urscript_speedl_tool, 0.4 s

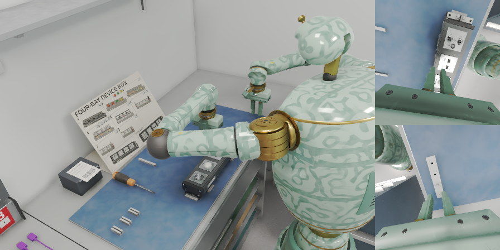R 259 819 1271, 1 100 1, -84 0 54, 22. L 25 777 1023, 0 100 2, 85 0 -52, 13. Base. Camera 904, -4 56 83, 100 8 0

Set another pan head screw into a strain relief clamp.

speedl(in_tool([0.012, 0.007, 0.006, 0.00, 0.00, 0.00]), a=5) # right
rq_move(204) # right
speedl(in_tool([-0.236, -0.063, 0.000, -0.01, -0.01, 0.00]), a=5) # left
rq_move(226) # left
set_base([0.000, 0.000, 0.000])
